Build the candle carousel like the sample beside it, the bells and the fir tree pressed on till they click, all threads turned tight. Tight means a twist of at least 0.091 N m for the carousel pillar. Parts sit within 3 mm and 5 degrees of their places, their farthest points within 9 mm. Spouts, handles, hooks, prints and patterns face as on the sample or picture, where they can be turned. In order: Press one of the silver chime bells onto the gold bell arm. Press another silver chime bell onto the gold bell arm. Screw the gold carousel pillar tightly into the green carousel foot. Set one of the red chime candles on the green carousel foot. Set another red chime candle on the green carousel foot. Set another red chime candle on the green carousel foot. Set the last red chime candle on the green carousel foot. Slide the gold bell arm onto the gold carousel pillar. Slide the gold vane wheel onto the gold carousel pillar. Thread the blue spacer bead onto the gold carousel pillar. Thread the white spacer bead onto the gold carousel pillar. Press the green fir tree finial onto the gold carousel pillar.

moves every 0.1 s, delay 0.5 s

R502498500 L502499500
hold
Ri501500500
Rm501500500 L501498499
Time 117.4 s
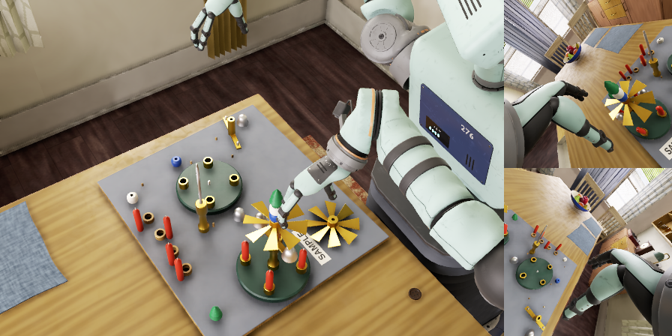C550 R487676480500600500413500451081t513490603i518589604m503590605e558636546 L524694391500600499587500549080t513510603i518411604m503410605e581654336

Ri502500500m502500500
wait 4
R502497500i500499500
R502490499t500506501i500491501m500494500e493504502
R502485497500498500500t500511501i500486501m500488500e488508503
R504497489500493500500t500512501i500486501m500488500e483511503
R505514481500487500500t500512500i500488500m500488500
R506529476500484500500t500511500i500489500m500488500
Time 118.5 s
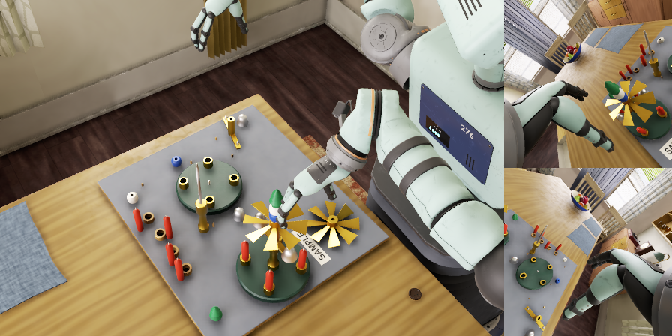C550 R487676480500600500413500451081t513490603i520589604m505590605e558636546 L524694390500600499587500549080t513510603i518411604m503410605e581654336

R507538475500483500500t500512500i500491500m500488500
R508542474500482501500t500505500i500495500m500495500
R508543473500482500500t500504500i500497500m500495500
R507542473500483500500t500503500
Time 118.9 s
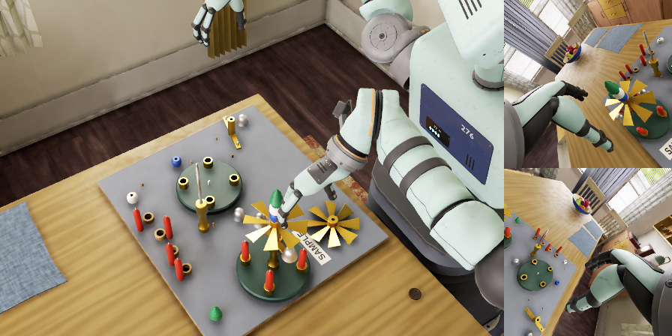C550 R488673478500600500415500447066t513499605i520576606m505579605e554639547 L524694390500600499587500549080t513510603i518411604m503410605e581654336

R506542473499483500500t500504500m500497500
R505542473499483500500t500508499i500496499m500496499
R506542472500483500500t500501500i500500499m500499500
R506541471500483500500i500501500
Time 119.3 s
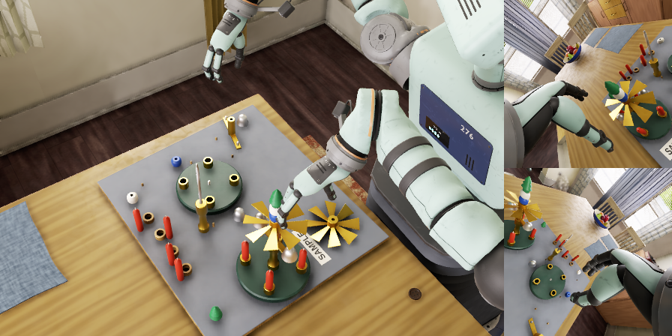C550 R490689467500600500432500427041t513512605i520564606m505567605e543648548 L524694390500600499587500549080t513510603i518411604m503410605e581654336

R506540471500483501500t500498500
R505541471500483501500
R505541471500484500500
R505541475500485500500
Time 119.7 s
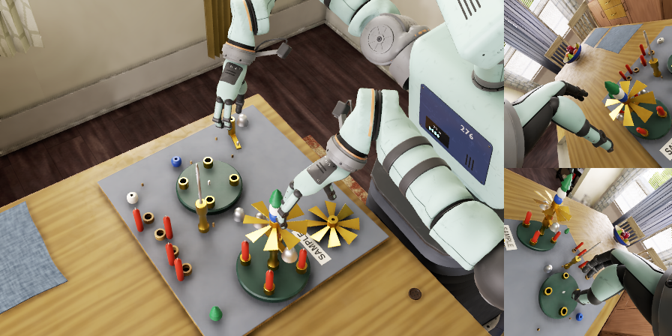C550 R492709455500600500453500412034t513516605i520562605m505563605e524670546 L524694390500600499587500549080t513510603i518411604m503410605e581654336

R504539480499487501500
R503531487499492501500
R502521494500496500500
R502509498
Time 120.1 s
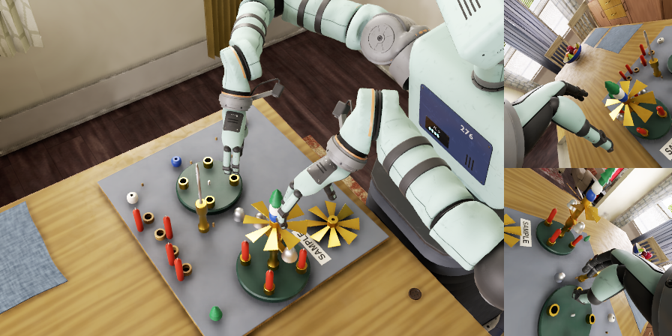C550 R493728442500600500478500402035t513516604i520563605m505563605e513692536 L524694390500600499587500549080t513510603i518411604m503410605e581654336

R501501500
hold
hold
hold
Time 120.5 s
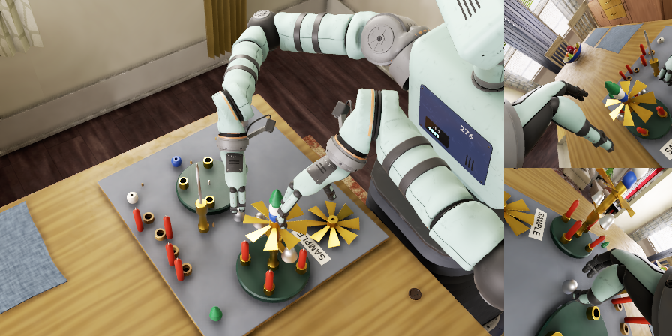C550 R494746433500600500497500400035t513516604i520563605m505563605e511707527 L524694390500600499587500549080t513510603i518411604m503410605e581654336

hold
R502497500
R502496500
hold
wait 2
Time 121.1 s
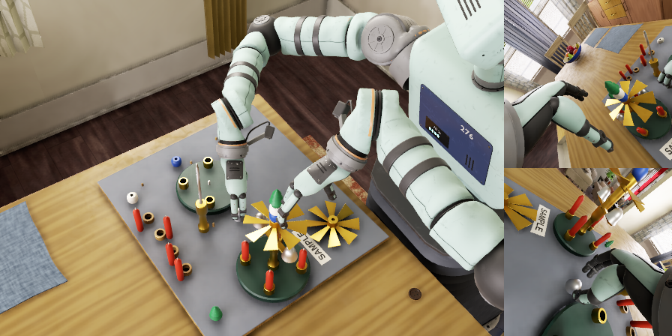C550 R494749433500600500498500400035t513516604i520563605m505563605e511709526 L524694390500600499587500549080t513510603i518411604m503410605e581654336

R501505499t500505500i500495500m500495500
R501512499
R501513500t500505500i500495500m500495500
R501511500t500504500i500495500m500495500
R501506500t500504500i500495500m500495500
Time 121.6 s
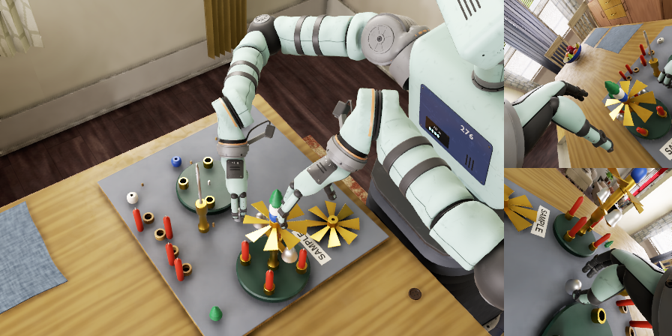C550 R495748433500600500498500400035t513516604i520563605m505563605e511709526 L524694390500600499587500549080t513510603i518411604m503410605e581654336

Ri500495500m500495500
Rt499500500i500499500m500499500
Rt500505499i500497499m500497499
R501500500t501511497i499496498m500495497
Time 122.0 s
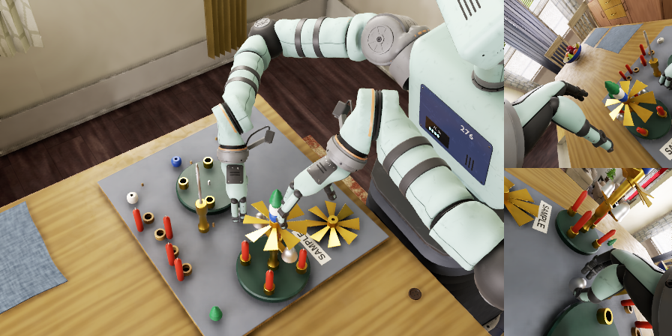C550 R495753432500600500498500400026t513520604i520559605m505558605e512711526 L524694390500600499587500549080t513510603i518411604m503410605e581654336

Rt501515496i499494498m500493497
Rt501514496
Ri499494499
Rt501511497i499495499m500494498
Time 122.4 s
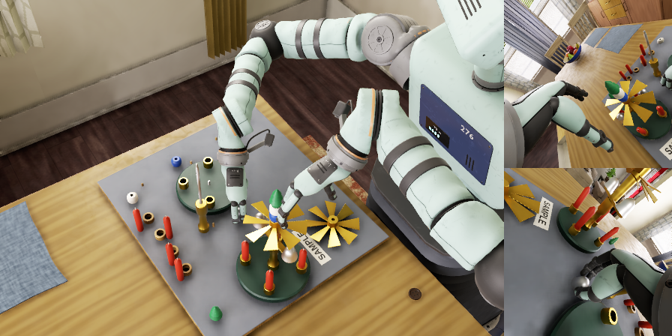C550 R495754432500600500498500400022t513521605i520555606m505555606e513712526 L524694390500600499587500549080t513510603i518411604m503410605e581654336

Rt500506499i500497499m500496499
R501499500i500497499
R501491500
R501482502e498495500
R501474511500498500500t501506499
R501470523500497500500t501507499i499497500m499495499
R501476536500496500500t501508498m499495498
R501486546500495500500t501509498i499495499m500493498
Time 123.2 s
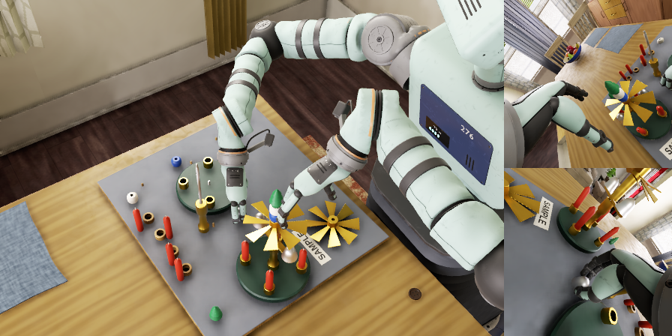C550 R494754432500600500498500400020t513522604i520554605m506555605e512712526 L524694390500600499587500549080t513510603i518411604m503410605e581654336

R500494550500495500500t501511497i500494498m500493497
R499498551500495500500
R499500551500496500500t501513496i499494498m500491496
R499502551501496500500t501514496e526478523
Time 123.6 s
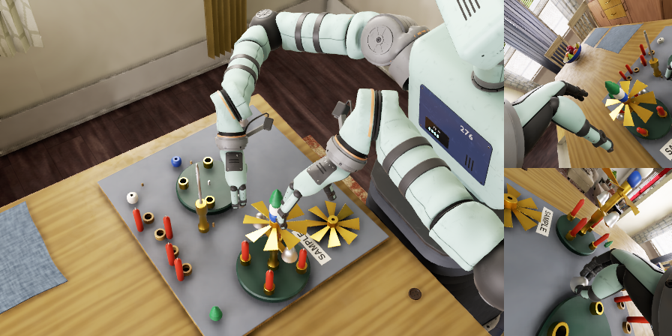C550 R494745438500600500501500400017t513524604i520553605m505554605e513706531 L524694390500600499587500549080t513510603i518411604m503410605e581654336

R499505549501496500500t501515495
R500508545501496500500t501516495i499494498m499490496
R501512531501497500500t501517494i499493498m499489495
R501513515501498500500t502518494i499492498
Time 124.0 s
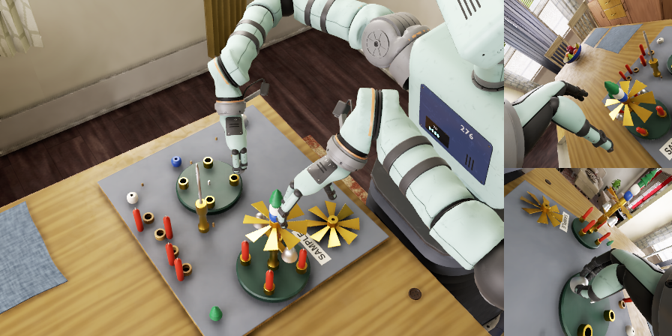C550 R494741459499600499508500400015t513525604i520551605m505554606e524693547 L524694391500600499587500548080t513510603i518411604m503410605e581654336

R501508506
Rt502520493i498492497m499487494
hold
R502498500500500500500t502522492i498491497m500486494
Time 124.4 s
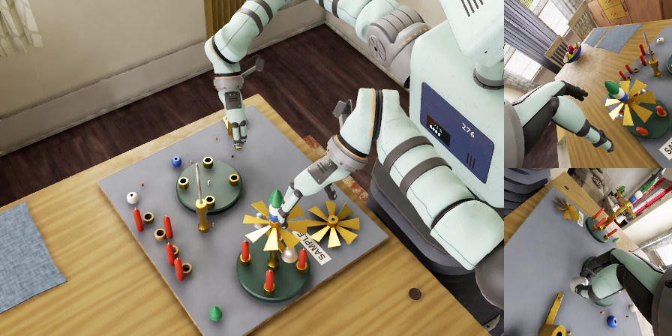C550 R494744480499600500514500401015t513525604i520551605m506554606e535685556 L524694391500600500587500549080t513510603i518411604m503410605e581654336

hold
R501501501498500499500
R501504501497500499500
R501506500498500499500t503522491i498490496m499485492
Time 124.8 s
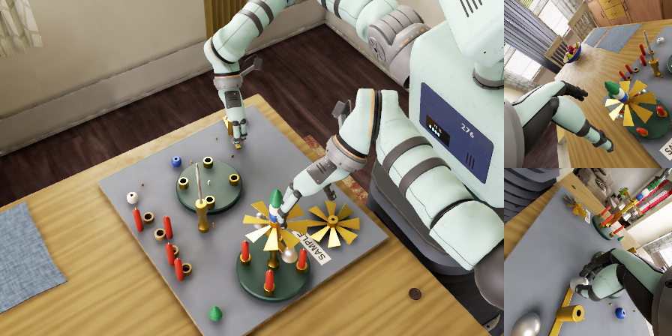C550 R493748484500600500516500401014t513525604i520551605m505554606e537688557 L524694390500600499587500549080t513510603i518411604m503410605e581654336

R501508500
R502510501
R502509501
R502508501
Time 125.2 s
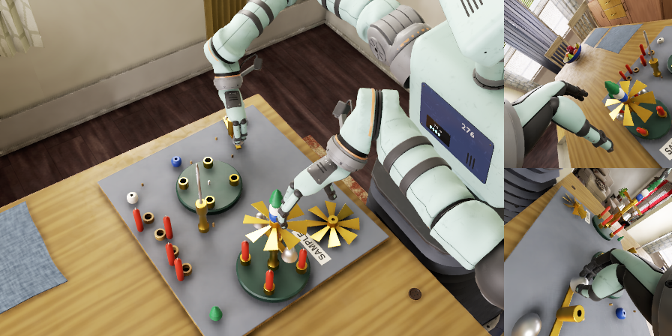C550 R493749484500600499516499401014t512526604i520551605m506554606e537689557 L524694390500600499587500549080t513510603i518411604m503410605e581654336

R501508501m499487494
hold
hold
R501509502
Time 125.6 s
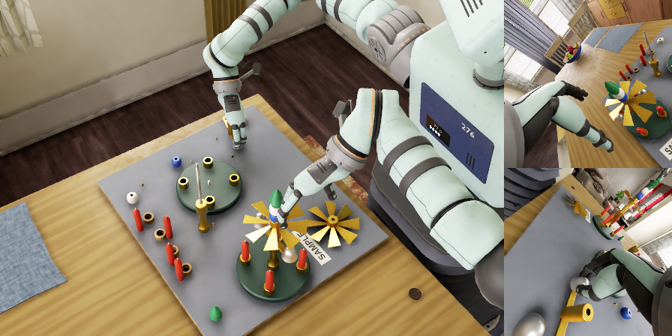C550 R493752484501600497516497401014t512526604i520550605m506554606e537692557 L524694390500600499587500549080t513510603i518411604m503410605e581654336

hold
R501510502
hold
R500508502
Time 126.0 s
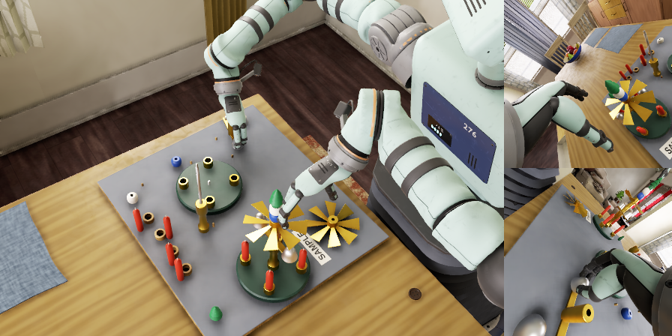C550 R494752484501600497516497401014t511525604i520550605m506554605e537693557 L524694390500600500587500548080t513510603i518411604m503410605e581654336

R500504502
R501499501
R501494501
R501493500
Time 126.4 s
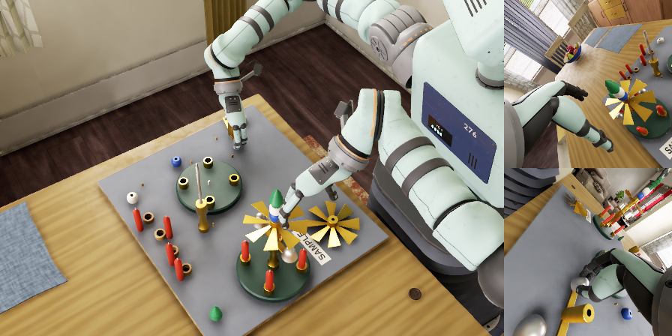C550 R494753484501600497516496401014t511525604i520549604m506554604e537693557 L525694390500600500587500549080t513510603i518411604m503410605e581654336

hold
R503496500
hold
hold
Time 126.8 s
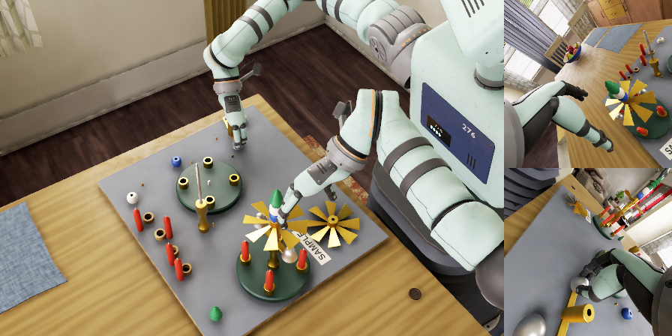C550 R493752484501600497516497401014t511525604i520550605m506554605e537693557 L524694390500600500587500549080t513510603i518411604m503410605e581654336

hold
R501500500t502512497i499495499m499493498
R502502500t501500500i500499500m500499500 L502499500
R502501500t500499500i500501500m500501500
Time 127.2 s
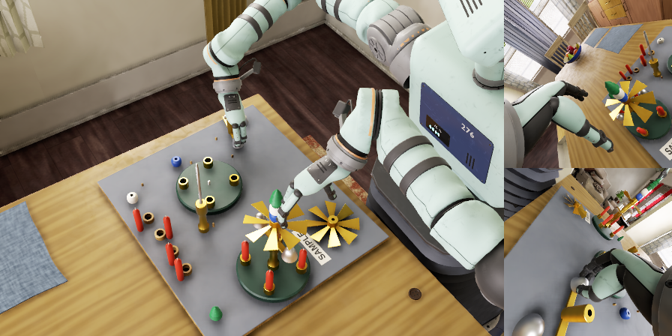C550 R493751484501600497516497401014t511525604i520550605m506554605e537692557 L524694390500600499587500549080t513510603i518411604m503410605e581654336

Rt500498500i500502500m500502500
R501498500t500498500i500502500m500503500
R501496500t500498500i500503500m500503500
R501491500t500492500i500509500m500507500
R502484501t501493500i500509500
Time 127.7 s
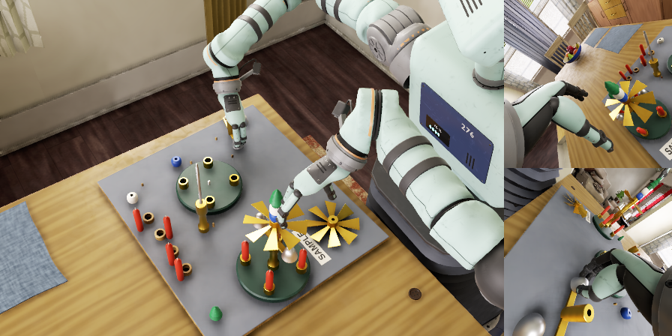C550 R493752484501600497516497401015t511525604i520551605m506554606e537692557 L524694391500600499587500549080t513510603i518411604m503410605e581654336

R503476506500499500500i500507500
R504472513501498501500
R507481527501498501500
R509494538501498500500i500501500
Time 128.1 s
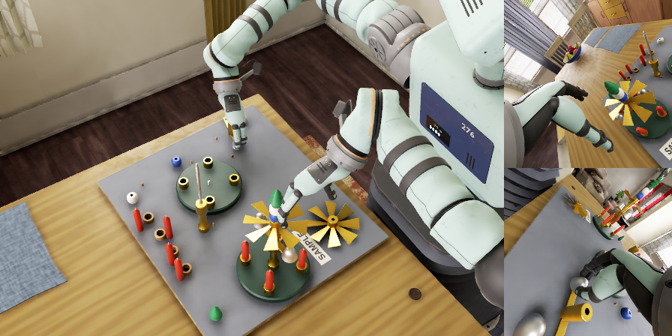C550 R493752484501600497516497401020t511522604i520553605m506557606e537692557 L524694391500600499587500549080t513510603i518411604m503410605e581654336

R507505538502500500500
R504513531502503500500
R502515518
R501513507
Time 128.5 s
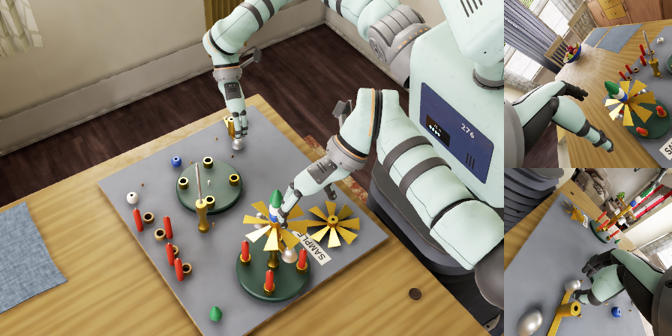C550 R494743487501600498517498402034t512516604i520562605m506563606e540686559 L524694391500600499587500548080t513510603i518411604m503410605e581654336

R501507501
hold
R502499500
hold
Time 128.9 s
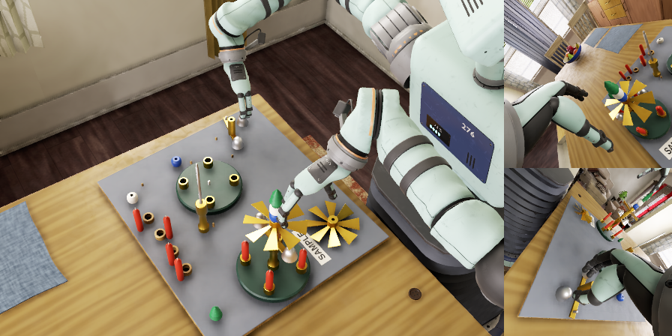C550 R496744503500600499517499401035t512515604i520563605m506563606e550690564 L524694391500600499587500549080t513510603i518411604m503410605e581654336

hold
hold
R501504499t501505500i500495500m500494499
R500511499
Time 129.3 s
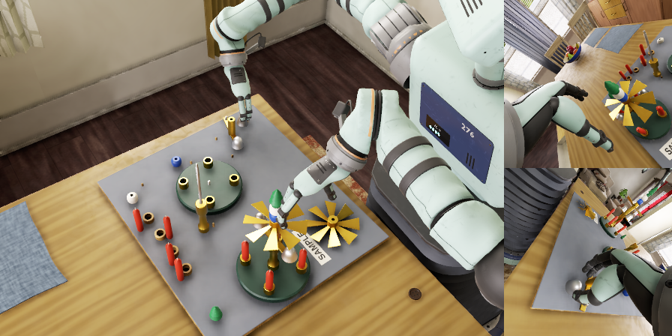C550 R496748504500600500516500401035t512515604i520563605m506563606e551692564 L524694390500600499587500549080t513510603i518411604m503410605e581654336

R500512499m500494499
R501510499t500503500i500495500m500495500
Rt500503500m500495500
R502500500i500495500m500496500
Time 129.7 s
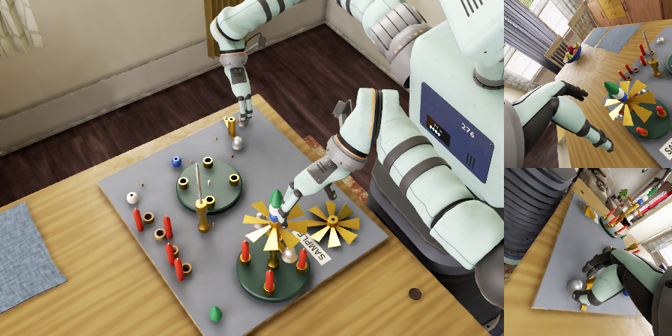C550 R496749504500600500516500401035t512516604i520563605m506563606e551692564 L524694391500600499587500549080t513510603i518411604m503410605e581654336

Rt500498500i500495500m499501500
Ri500495500
Rt500505499i499499499m500497499
Rt501511498i499499499m500494498
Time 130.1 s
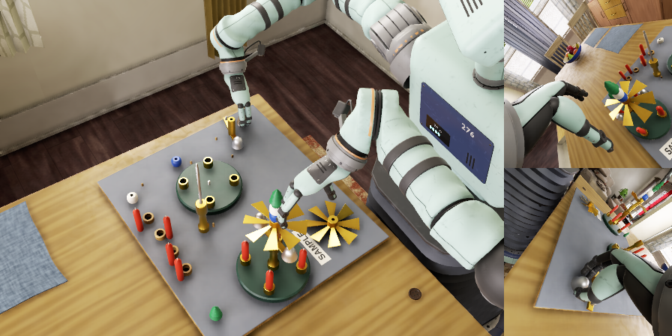C550 R496754504501600500516500401023t513520604i520557605m506556605e550695563 L524694391500600499587500549080t513510603i518411604m503410605e581654336

Rt501509499i499500499m500496499
R501498500i500498500
Rt500508498i500497499m500495498
Rt500509498
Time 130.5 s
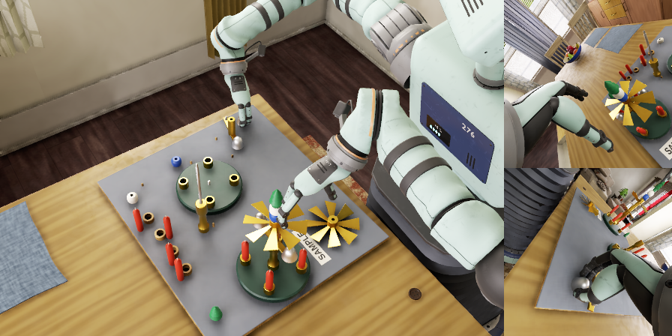C550 R496755504500600500516500401023t513518604i521552606m505556605e550695563 L524694391500600499587500549080t513510603i518411604m503410605e581654336

R501498500t500511498i499496499m500494498
R501491500t501515496i499494498m499492497
R501483500500501501500
R500475499500505501500t500511497m499491497
R499471498500509500500t500511497i499496499m500490496
R496476498500512500500t500512496i499495499m500489496
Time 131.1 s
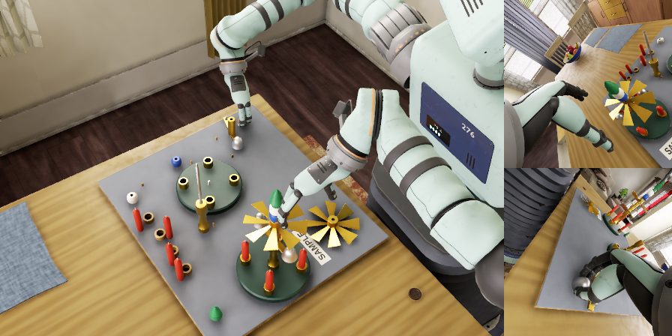C550 R496754504500600500516500401020t513521604i520553605m506554605e550695563 L524694391500600499587500549080t513510603i518411604m503410605e581654336

R491485498500515500500t501514496
R486491499500516500500i499495499m500489496
R483495501500516500500
R485502504500516500500
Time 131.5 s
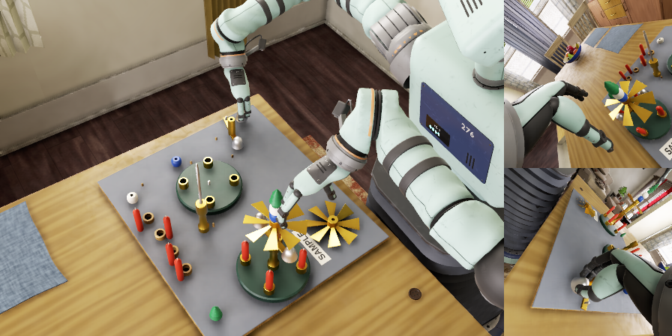C550 R496748504499600500513500401015t513525604i520551604m505554605e551692564 L524694391500600499587500549080t513510603i518411604m503410605e581654336

R490510506500516501500
R496514505500513501500t501516495i499494498m499487494
R499513502500509500500t501519493i499493497m499486493
R500508500500505500500t500514495i499495498m500488494
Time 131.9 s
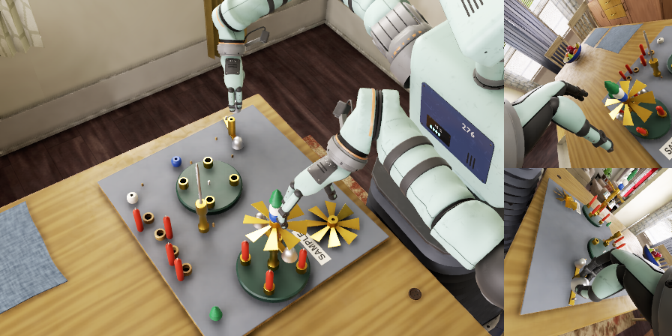C550 R491741504500600500491500400014t513525604i520550605m505554606e552689565 L524694391500600499587500549080t513510603i518411604m503410605e581654336

Rt500514496
hold
R502498500i500496499
hold
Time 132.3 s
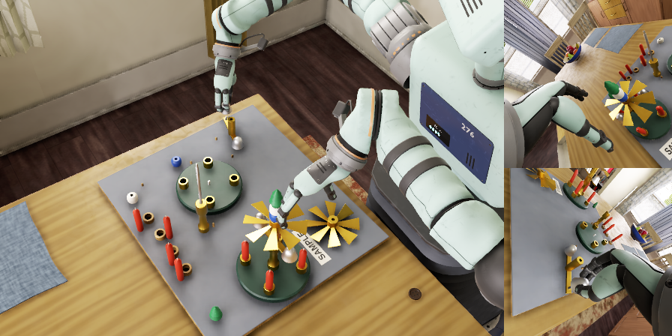C550 R486745506500600500469500405014t513525604i520550605m505553606e553689565 L524694391500600499587500549080t513510603i518411604m503410605e581654336

hold
R502498499500506503500
R503498499499512505500
R504498499499513506500
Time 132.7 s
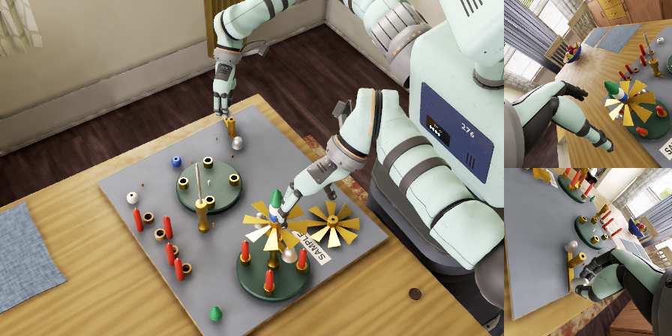C550 R486748506500600500464500407014t512524604i519550604m506553606e553690565 L524694391500600499587500549080t513510603i518411604m503410605e581654336

R503498499499512506500
R502498499499508504500t502515495i499498499
hold
hold
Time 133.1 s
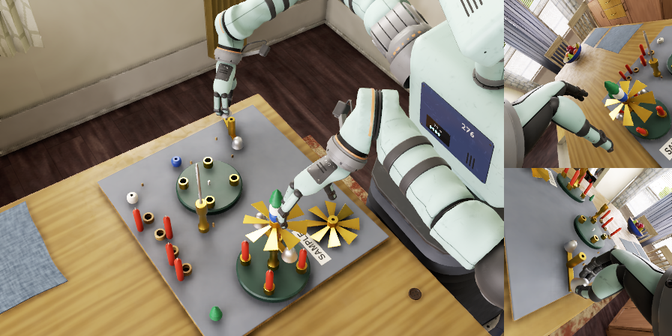C550 R486748506498600500461499408014t512524604i520549604m506553606e554690566 L524694391500600499587500549080t513510603i518411604m503410605e581654336

hold
R502502499499500501500
R502506499498500503500
R502507500
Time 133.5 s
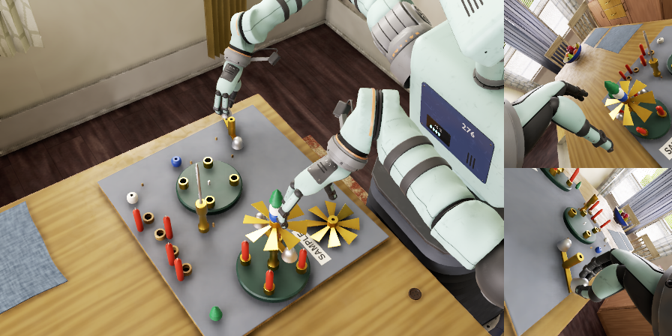C550 R486748505491600499446494416014t512524604i520549604m506553606e560690567 L524694391500600499587500549080t513510603i518411604m503410605e581654336

R502508500e497502499
R501509500t502514496m499487493
R502510501
R502509501t503517494i499496499m498486493
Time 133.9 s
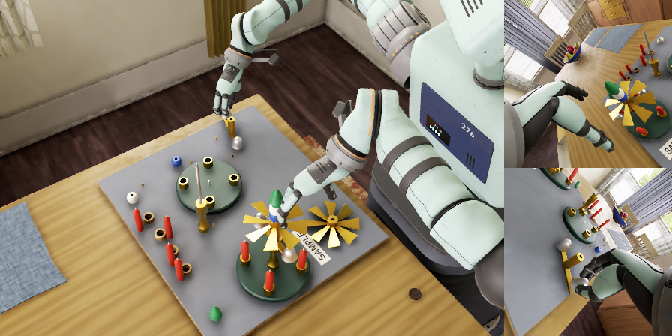C550 R486749505490600498446493416014t513525604i520550604m506554606e560691567 L524694391500600499587500549080t513510603i518411604m503410605e581654336

Rt502519493i498492497m499488495
Rt503521492i498491497m499486495
hold
hold
